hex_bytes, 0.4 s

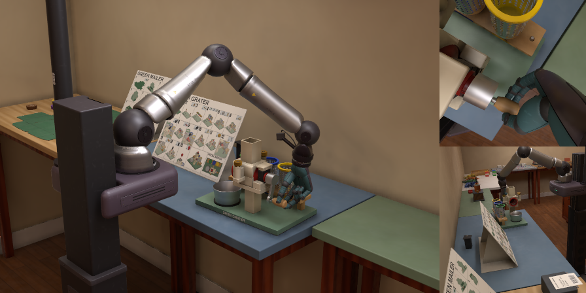R 196 779 1733, -56 74 -36, 52 66 55, 21, tips 15 27 124, 24 63 125, 6 64 125, -10 42 56, -22 42 51. Base. Camera 1759, 0 32 95, 100 0 0

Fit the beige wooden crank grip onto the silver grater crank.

8018118078C6808841EFF800800800800800800800800800800800800800800800800800800
